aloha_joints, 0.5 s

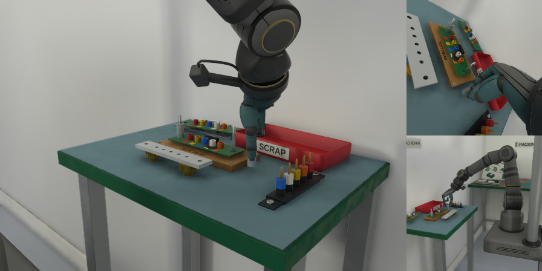R joints 76 16 66 116 21 32 -59, 478 -29 35, 0 0 -100, 87 50 0, 2, tips 13 28 104, 13 48 106, 5 37 53. Torso joints 386. Base. Camera 39 -319 206, 72 64 -27, 67 -74 0
[1.329, 0.273, 1.155, 2.019, 0.358, 0.559, -1.034, 0.03, 0.013, 0.028, 0.104, 0.013, 0.048, 0.106, 0.005, 0.037, 0.053, 0.386, 0.000, 0.000, 0.000]

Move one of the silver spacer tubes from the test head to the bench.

[1.307, 0.300, 1.132, 2.035, 0.338, 0.525, -1.039, 0.00, 0.014, 0.037, 0.101, 0.015, 0.038, 0.102, 0.005, 0.037, 0.053, 0.386, 0.000, 0.000, 0.000]
